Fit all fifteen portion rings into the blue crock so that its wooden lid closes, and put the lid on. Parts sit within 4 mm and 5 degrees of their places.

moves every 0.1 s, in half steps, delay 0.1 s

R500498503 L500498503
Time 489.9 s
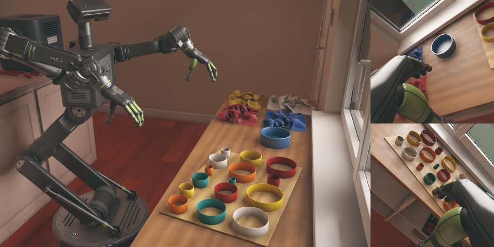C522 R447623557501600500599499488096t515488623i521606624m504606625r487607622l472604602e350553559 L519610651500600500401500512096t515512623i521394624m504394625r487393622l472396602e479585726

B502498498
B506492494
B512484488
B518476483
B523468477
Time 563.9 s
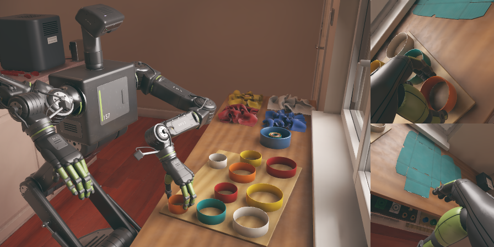C522 R430623450501600500587499450096t515488623i521606624m504606625r487607622l472604602e341553490 L496671503499600500425500566060t515490625i524415625m506415625r490459563l479460557e518624585

L511436512r500500497l501499498
L522428526500498500500r500500497l500499498e519458514
L542444552500492500500e530466545
L561468573500488500500r500499497l500500498e534480573
L569488583500488500500
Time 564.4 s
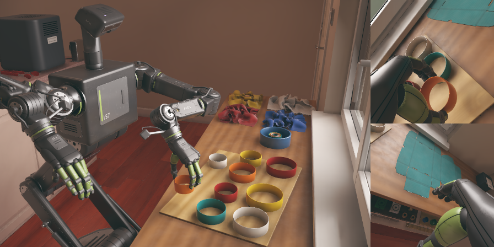C522 R430623450501600500587499450096t515488623i521606624m504606625r487607622l472604602e341553490 L501657509500600500423500564060t515491624i524417626m506416625r490459559l479459554e523616591

L569496583500488500500l500499498
L567500584502486500500r499499498
L569500583502486500500
L569500583500488500500e507486599
L569500583500488500500
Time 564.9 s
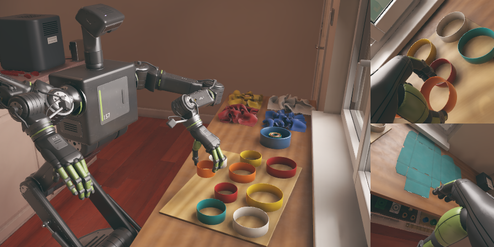C522 R430623450501600500587499450096t515488623i521606624m504606625r487607622l472604602e341553490 L522656535500600500415500552060t515491624i524417626m506416625r490458556l478458551e529615616

L569498583500486500500
L569498583500486500500
L569498583502488500500
L569500583502488500500
L569500583500486500500e474482577
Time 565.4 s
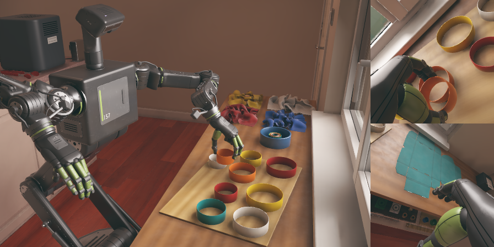C522 R430623450501600500587499450096t515488623i521606624m504606625r487607622l472604602e341553490 L541655558500600500409500542060t515491624i524417626m506416625r490458556l478458551e526612643

L571500583500486500500e472478571
L571498583500488500500
L568500582500488500500
L568498582500486500500
L568498582500486500500t502488500i499505500r500499500
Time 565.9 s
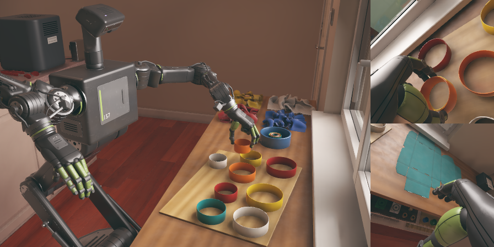C522 R430623451501600500587499450096t515488623i521606624m504606625r487607622l472604602e341553490 L560656581500600500405500530060t515491624i524417626m506416625r490458556l478458551e518608662

L568500582500488500500
L569500583500488500500
L568498582500486498500
L570498581500486498500
L568500582500486500500t499489499m500506500
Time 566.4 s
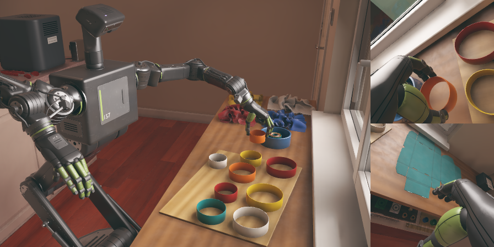C522 R430623451501600500587499450096t515488623i521606624m504606625r487607622l472604602e341553490 L579656604500600500402500518060t516491625i524416626m506416625r490457556l478458551e512605671

L568500582500486500500e495490507
L568500582500488498500
L568498580500488498500
L561502573502488500500
L549508559502490500500
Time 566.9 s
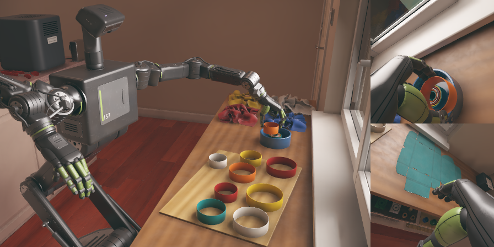C522 R430623451501600500587499450096t515488623i521606624m504606625r487607622l472604602e341553490 L598656627500600499400500505060t515491625i524416626m506416626r490457556l478458551e511604672

L533516538
L518522519500496498500
L506516507
L500504500
hold
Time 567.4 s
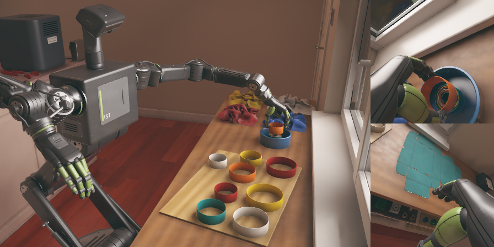C522 R430623451501600500587499450096t515488623i521606624m504606625r487607622l472604602e341553490 L604660635500600499400500501060t515491625i524416626m506416626r490457556l478458551e512606670

hold
hold
hold
L499498496
hold
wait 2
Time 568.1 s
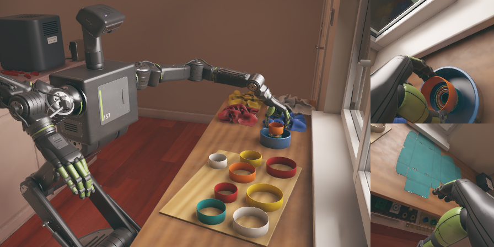C522 R430623451501600500587499450096t515488623i521606624m504606625r487607622l472604602e341553490 L604660634500600500400500501060t515491625i524416626m506416626r490457556l478458551e512606670

L500506498502500500500
L499514496
L500522498502500500500
L498524500
L498524500
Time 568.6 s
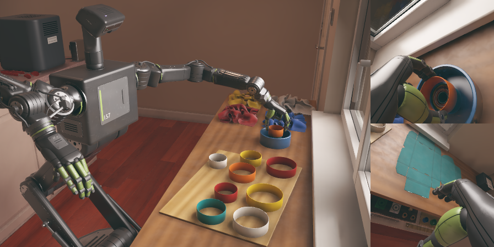C522 R430623451501600500587499450096t515488623i521606624m504606625r487607622l472604602e341553490 L604664634500600501400500501060t515491625i524416626m506416626r490457556l478458551e513607670

L500524498
L500526498
L500524500
L500518500
L500512500
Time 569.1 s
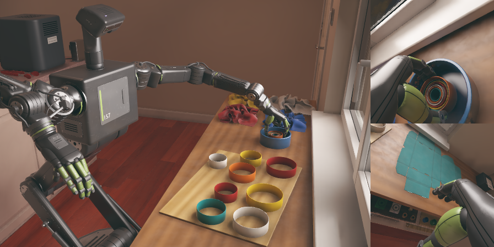C522 R430623451501600500587499450096t515488623i521606624m504606625r487607622l472604602e341553490 L604671634500600501400500501060t515491625i524416626m506416626r490457556l478458551e513609669

L500504498
L500500498
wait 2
Lt500494500i500503500m500503500
L500498498t500501500i500501500m500501500
Lt500502500i500498500m500498500
L500496500t500504500i500495500m500496500
L500482500t500506500i500492500m500492500r500501502l500501501
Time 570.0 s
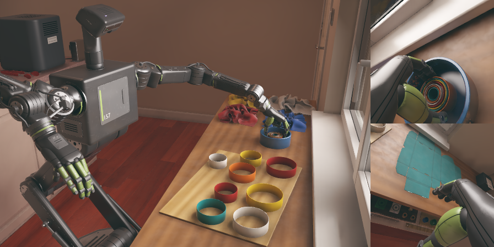C522 R430623451501600500587499450096t515488623i521606624m504606625r487607622l472604602e341553490 L604672634500600501400500501063t515493624i524415626m506415626r490457556l478458551e513609669

L500464500i500494500r500502504l500500503
L500456500m500496500r500501503l500501504
L500460500t500501500r500501506
L500474500l501502504
Lr500501505
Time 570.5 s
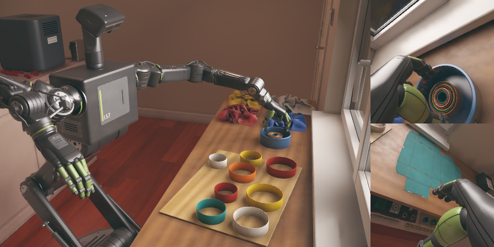C522 R430623451501600500587499450096t515488623i521606624m504606625r487607622l472604602e341553490 L604663634501600501400501501075t515499624i524409626m506408626r490459562l478459555e513607670

Lr500500502l501501503
Lr500500502
Ll500500502
Ll500500501
L492492493t500506500i500494500m500494500
L480482482
L460478468500498500500e491484514
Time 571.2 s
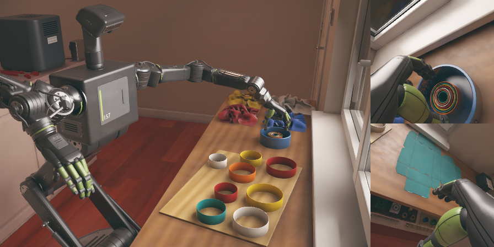C522 R430623451501600500587499450096t515488623i521606624m504606625r487607622l472604602e341553490 L604663634500600501400500501076t515499624i524408626m506407626r490460566l479461560e512607670

L439484452
L424490443500496500500
L419496436
L416498434500496502500
L416500432500496502500
